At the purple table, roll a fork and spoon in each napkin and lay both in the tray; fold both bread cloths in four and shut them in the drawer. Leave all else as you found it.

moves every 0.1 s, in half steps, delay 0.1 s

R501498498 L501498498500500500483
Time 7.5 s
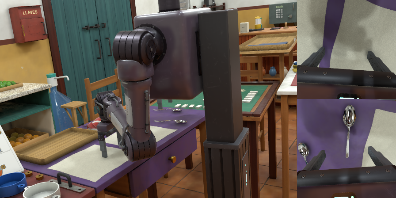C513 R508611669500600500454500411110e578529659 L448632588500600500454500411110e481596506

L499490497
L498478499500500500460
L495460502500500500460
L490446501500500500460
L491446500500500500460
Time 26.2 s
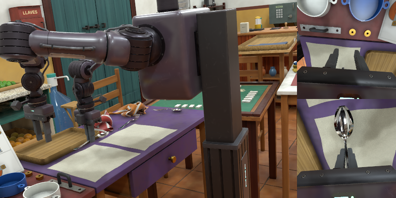C513 R425619582500600500579500438006e471521632 L395598544500600500418500558040e415507477

R472528460499492502500
R486542476
R496542491
R500532500
R502516501
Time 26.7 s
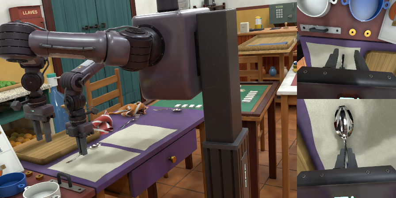C513 R420628576500600499581500441006e467527624 L395598544500600500418500558040e415507477

hold
hold
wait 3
R503498504
R504498505
hold
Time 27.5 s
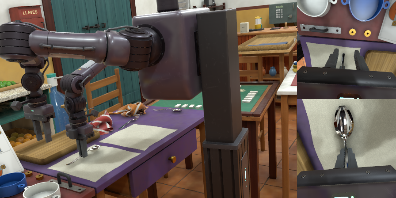C513 R420629576500600499581500441006e468528624 L395598544500600500418500558040e415507477

R504498502
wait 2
R504504502
R504508502503500499500
R504510500
R504508500500498500500
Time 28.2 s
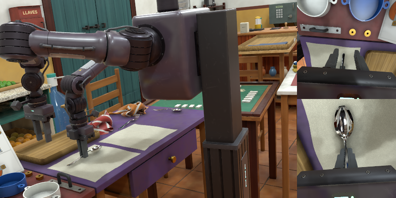C513 R420630576500600500581500441006e467529623 L395598544500600500418500558040e415507477

R502504501
R502500501
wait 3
R504498500500500500521
hold
hold
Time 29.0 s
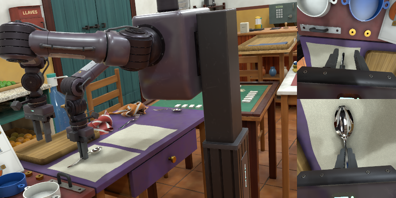C513 R420632576500600500581500442006e467530623 L395598544500600500418500558040e415507477

hold
hold
hold
R502500501
hold
hold
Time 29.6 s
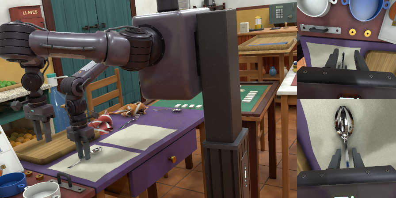C513 R420632576500600500581500442027e467530623 L395598544500600500418500558040e415507477

hold
R504484502
R504468505
R507450513e501470514
R509444521e508460523
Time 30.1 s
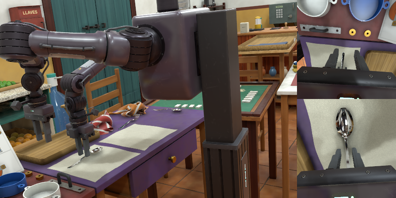C513 R420627577500600500581500442027e468528624 L395598544500600500418500558040e415507477

R516454538e514472537
R524472556500498500500e523482549 Le499502506
R529488568e529484555
R529494575500498500500e534488555
R531496576500496500500
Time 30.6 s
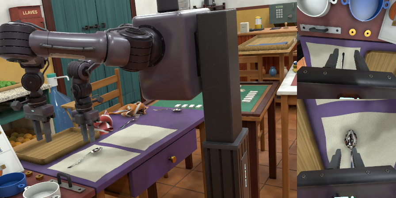C513 R426619593500600500582500443027e476519639 L395598544500600500419500558040e415507477

R531496576500496500500
R531496576
R531496576500498500500
R530498578500496500500
R528498577e545488538
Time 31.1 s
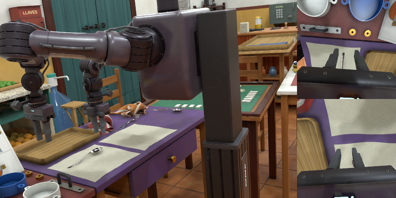C513 R434618612500600500584500445027e486518652 L395598544500600500418500558040e415507477

R529496575500498500500
R531496576501496498500
R531496576
R529496575500498500500
R531496576e547492523
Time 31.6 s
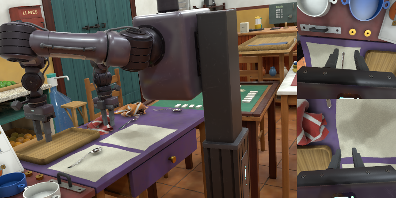C513 R442617633500600500585500448027e500515662 L395598544500600500418500558040e415507477

R531496576500496500500e541488518
R529496575
R529498575502498501500
R529500575502498501500
R529500575500496500503
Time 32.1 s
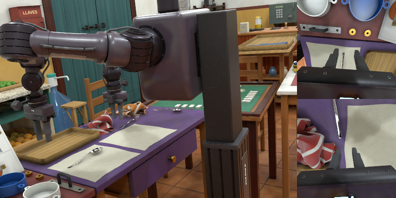C513 R450617655500600500587500450027e514514668 L395598544500600500418500558040e415507477

R528506574500496500500
R527512572500496500504
R526516569
R524514565502498501500
R518510551502498501500
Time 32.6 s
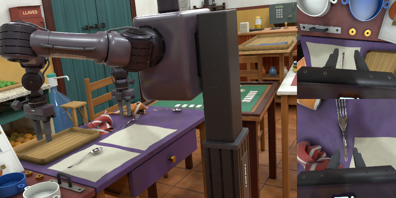C513 R458620677500600500588500453031e524516670 L395598544500600500418500558040e415507477

R514506533
R508502514
R504500502
hold
R499498497500498500500
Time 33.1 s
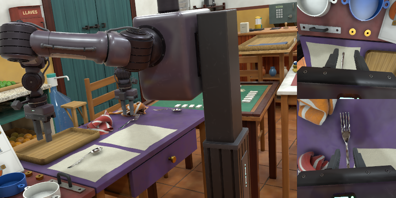C513 R460622682500600500589500454031e525516671 L395598544500600500418500558040e415507477

hold
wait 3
R502498496
R501498494
hold
hold
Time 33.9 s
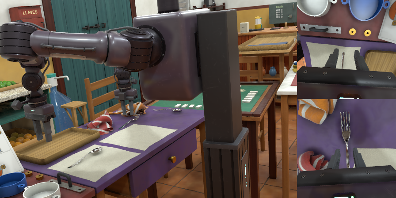C513 R460622681500600500589500454031e525516671 L395598544500600500418500558040e415507477

hold
R500508496
R499518493500502500497
R497530489
R495538488501504498500
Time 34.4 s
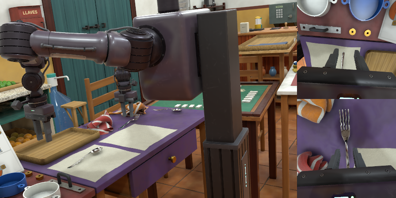C513 R459625681500600500589500454031e524517670 L395598544500600500418500558040e415507477

R497534489
R498522492
R500510496
hold
hold
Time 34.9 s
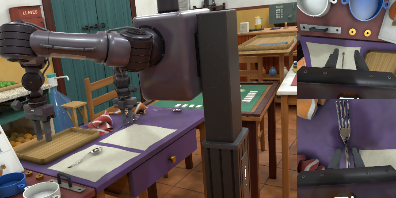C513 R458632679501600500588499452028e520521670 L395598544500600500418500558040e415507477

hold
R501496498500500500471
hold
hold
hold
hold
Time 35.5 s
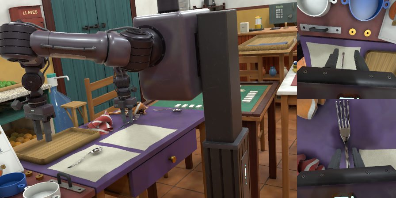C513 R458631679501600500588499452026e520521670 L395598544500600500418500558040e415507477

hold
hold
hold
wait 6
R502484496
R502468492501502503500
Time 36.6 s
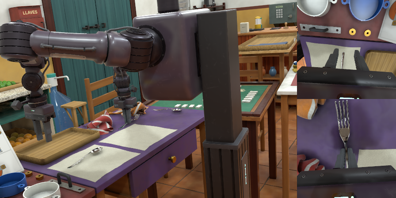C513 R458631679501600500588499452007e520521670 L395598544500600500418500558040e415507477

R499450486
R497442476
R490454456500502500500
R483474436500504500500
R475486425500504500500
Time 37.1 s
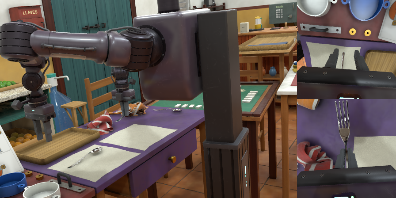C513 R456619669499600500587501450007e523517670 L395598544500600500418500558040e415507477

R475492420
R476494419500502500500
R476494419500504500500e451494485
R476494419e450496484
R474492418500502500500e447500480
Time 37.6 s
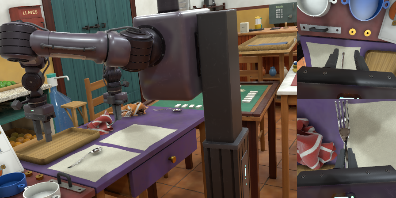C513 R449617649499600501585501448007e515516668 L395598544500600500418500558040e415507477

R474494418498504499500
R476494419
R475494420500502500500
R475494420500504500500
R475494420500504500500
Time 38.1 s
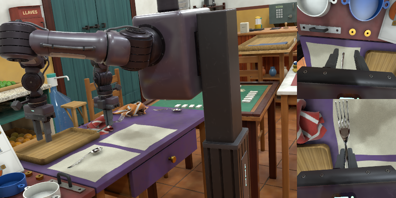C513 R441616627500600500584500445007e501517662 L395598544500600500418500558040e415507477

R473494419e444502460
R472498421499502502500e444500456
R472500421e446510452
R470502422e446512448
R469504424e447508443
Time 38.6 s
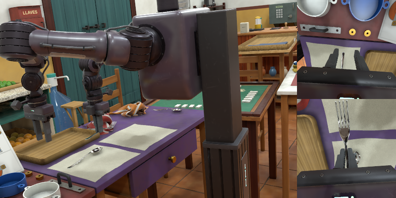C513 R433616605499600500583500444007e486519651 L395598544500600500418500558040e415506477

R469502424e447490430
R470504422e450490429
R471504425500502500500 Le498504504
R471506427
R479518443
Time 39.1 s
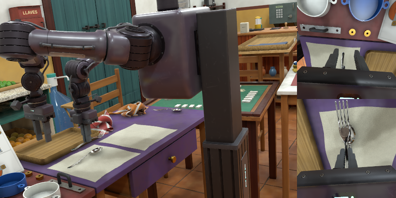C513 R422618581500600500582500443007e470520630 L395598544500600500418500558040e415507477

R484528459
R494534478
R499528493
R502516501
hold
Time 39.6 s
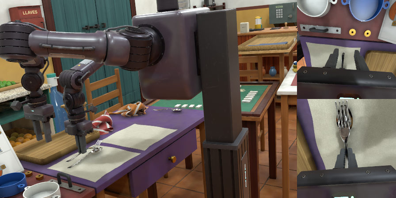C513 R419625575500600500582500443007e467525623 L395598544500600500418500558040e415507477

hold
hold
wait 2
R505498503
hold
hold
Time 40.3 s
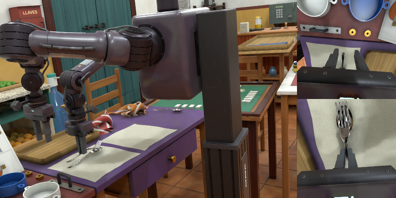C513 R420625575500600500582500443007e467525623 L395598544500600500418500558040e415507477

hold
R502502501502500501500
R502506501
R504508502
R504508502
hold
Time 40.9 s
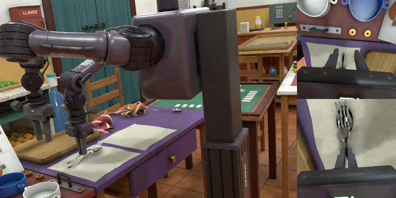C513 R420627575499600501582501443007e467526623 L395598544500600500418500558040e415507477

hold
hold
R503498499500500500521
hold
hold
hold
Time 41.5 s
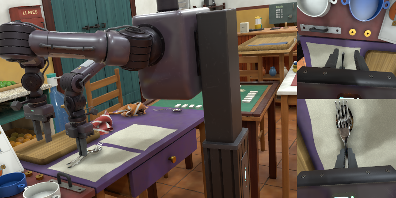C513 R420628575500600501582501443012e467526623 L395598544500600500418500558040e415507477

hold
hold
hold
hold
hold
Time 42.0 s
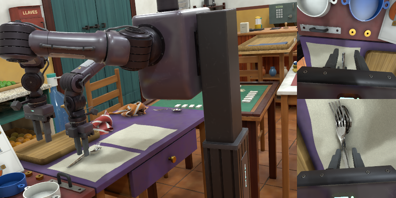C513 R420628575500600501582501443028e467526623 L395598544500600500418500558040e415507477

hold
R503486504 L503502504
R502472508 L502506508e497496514
R504460518e502472513 L501512514e496494525
R505456528 L501520523500500500495e492506532
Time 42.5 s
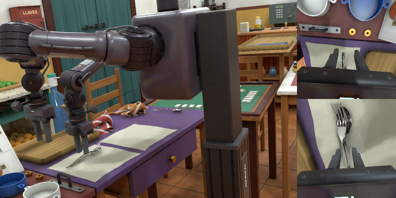C513 R419625576499600501582501443028e467525624 L395599545500600500419500558040e415506478

R505466546 L499530536
R504484564 L498538545500500500491
R504496575499502497500 L498542549
R503500577 L498546549499500502489
R504508568500502500500 L499548547
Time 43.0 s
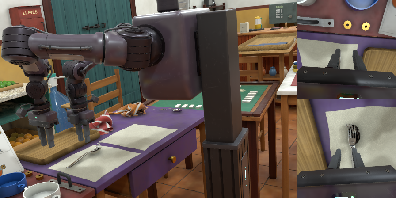C513 R420618592500600500582500442028e473519636 L394610556501600499419501558028e412512493

R506516556 L501552544
R504530539 L504556539502500501500
R501538523 L505556532
R504534514 L504544523
R503524506e495508493 L504530514
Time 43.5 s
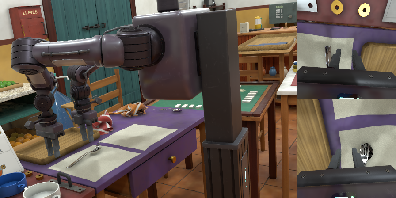C513 R421624604500600500581500442028e476522640 L394624567500600499419500558028e411519503

R504512502e495502493 L503514506
hold
R503498499
hold
hold
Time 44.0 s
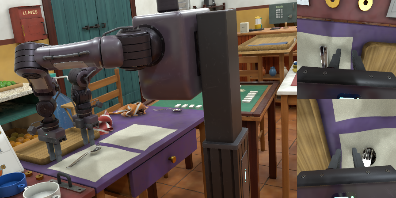C513 R421628605500600500581500442028e476523640 L394628569500600500419500558028e411522506

hold
L504496502
hold
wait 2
R503502499 L503502499
R503506499 L503508499
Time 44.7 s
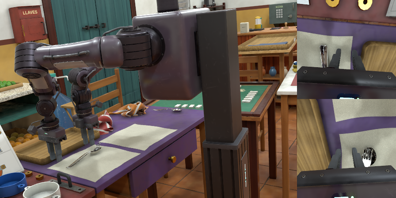C513 R421628605500600500581500442028e476523640 L394628569500600500419500558028e411522506

R503512499 L501514498500502500500
R503516499 L501516498
R503512499 L502514496e500504512
R501508498 L502510496
hold
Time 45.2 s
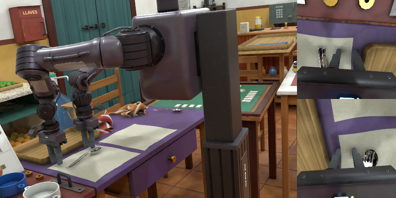C513 R421631605500600500581500442028e475525639 L394632568500600500419500559028e412523507

hold
hold
R502500501 L503500499
L503502499
R503502499 L503504499
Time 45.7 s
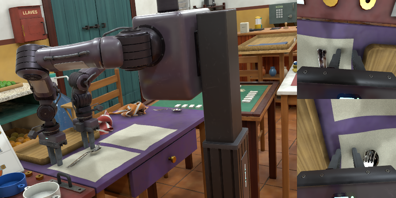C513 R421632605500600500581500442028e475526639 L394632568500600500419500559028e412524507

L503504499
R504502500 L503504499
L503506499
R502502501500500500496 L503506499500500500495
L503504499
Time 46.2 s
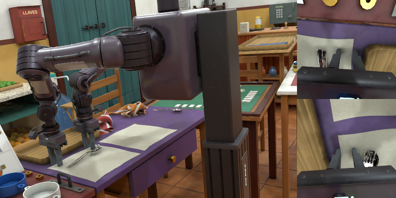C513 R421633604500600500581500442028e475526639 L394633569500600500419500559028e412524507

R502502501500500500495
R502504501
hold
hold
R502504501500500500497 L503504499500500500496
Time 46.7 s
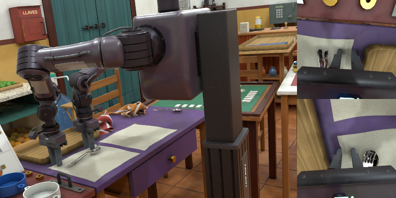C513 R421633605500600500581500442023e475526639 L394633569500600500419500559023e412524508

R502502501500500500497
hold
R503504499
R503504499500500500495 L503504499500500500495
hold
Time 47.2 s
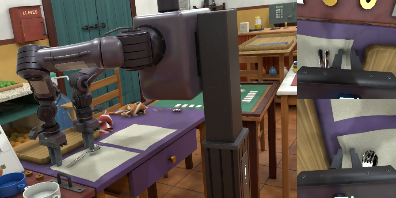C513 R420633604500600500581500442015e475526639 L394633569500600500419500559015e412524508

hold
hold
R504504500500500500496 L503504499500500500496
hold
hold
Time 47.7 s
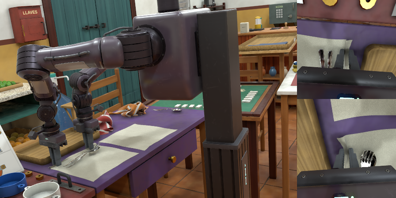C513 R421633604499600500581501442011e475526639 L394633569500600500419500559011e412524508

hold
R504504502500500500497 L503504499500500500497
hold
hold
hold
R504504500501500498495 L504504497500500500495
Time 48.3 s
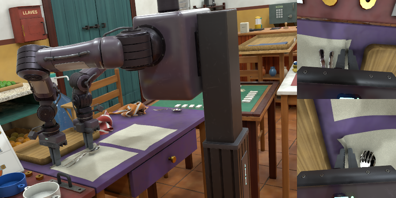C513 R420633605499600500581501442007e475526639 L394633569500600500419500559007e412524508

hold
L501504498
R503506499
hold
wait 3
R505498498501500503500 L504496497501500503500
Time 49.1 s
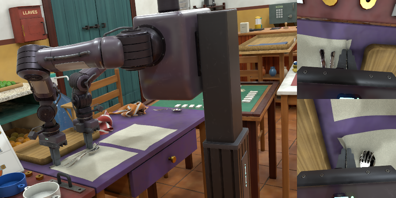C513 R421633605500600500581500442002e475526639 L394633569500600500419500559002e412524507

R508490498502500505500 L507488495503500506500
R512478495504500509500 L508476493507500508500
R514466492508500511500 L512466491508498511500
R516464491510500515500 L516464488509498516500
R517470489513500518500 L518470487513500518500
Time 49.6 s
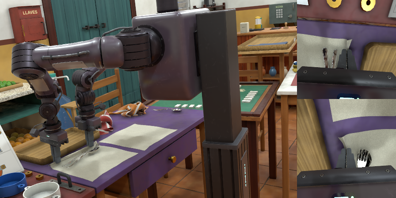C513 R422628603494600504581507442002e477523642 L395628567494600505419492558002e411521501

R517472489515500519500 L517472489515500519500
R519476490515500519500 L518474487514500521500
R520480488514500521500 L519480485514500521500
R524486486514500521500e490488485 L522486485514500521500e504494463
R525492484516500520500 L525492484514500521500
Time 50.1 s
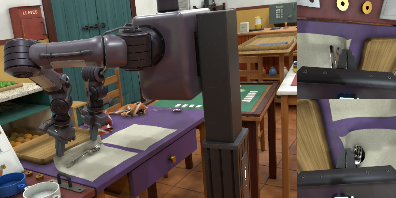C513 R427621600475595516577530444002e478519643 L400621564475595518423470556002e411518487

R527496485516502520500 L525496484514500521500
R527498485515502519500 L526498482515500519500
R527500485515500519500 L526500482516500520500
R527508483516500520500e467510443 L525506484515500522500e510528460
R527514483515500519500e462504424 L525512484514500521500e516536459
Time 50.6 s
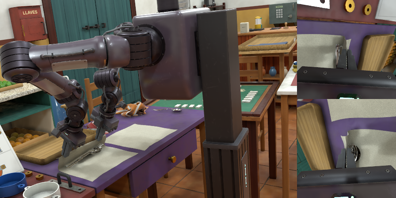C513 R434621595456584531568554451002e471520631 L407620559456584532432445549002e414522474

R524516486513500518500e465504417 L525516484513500518500e516536459
R521516486514500517500e470512413 L524516486511500517500e511528472
R519512490511502513500e481518430 L517512489510500515500e503516495
R515508493506502510500e487516452 L512510491508500511500e498508508
R511506497503500506500 Le497504510
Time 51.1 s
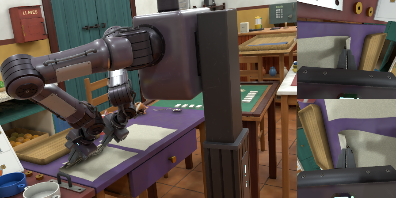C513 R439624591445573540560568458002e464522614 L413624555444573540440432542002e417528468

L503500499501500503500
hold
hold
L502498501
hold
hold
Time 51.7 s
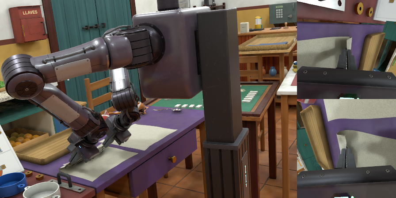C513 R440625591443571541558570459002e463523610 L413625554443571541442429541002e416528469

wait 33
L503500499
R507502499498500499500 L505502498498500499500e504510489
R511504497496500495500 L509506496497500496500e510514478
R512502495497502494500 L510506494496500495500e512518477
R512502495498502495500 L510504494496500495500e510510482
R508504498 Le507508488
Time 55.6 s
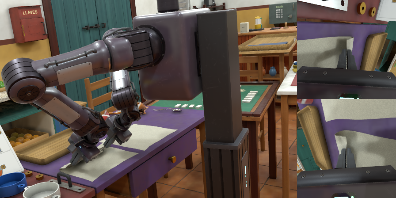C513 R441626590445573540560568457002e464523611 L415626554445573540441432543002e418531466

R504502500498500499500
L502500501
hold
R502498501500500500512 L503500499500500500512
hold
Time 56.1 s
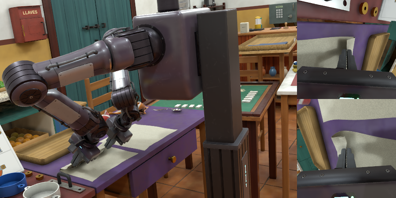C513 R442627589446575539560566456002e464524612 L415627554446574539440433543002e419532465

hold
hold
hold
hold
hold
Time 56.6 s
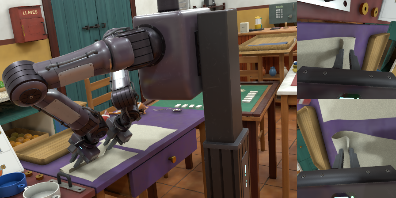C513 R442627589446575539561566456014e464524612 L415627553446574539440433543014e419532465

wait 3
L504500502
hold
hold
R509498496496500498500 L511498497497500496500
R516496491495500493500 L519496490493500492500e513510475
